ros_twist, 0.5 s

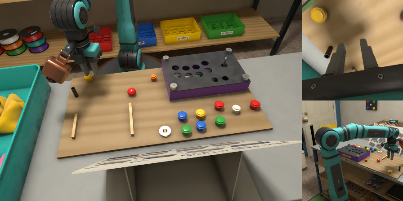R 442 -273 115, 0 1 -100, 63 78 1, 28. Camera 1074 -308 610, -61 25 -75, 45 89 -6

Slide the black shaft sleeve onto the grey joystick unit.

twist: {linear: {x: -0.026, y: -0.115, z: -0.046}, angular: {x: 0.00, y: 0.00, z: 0.51}}
gripper: {position: 0.028}
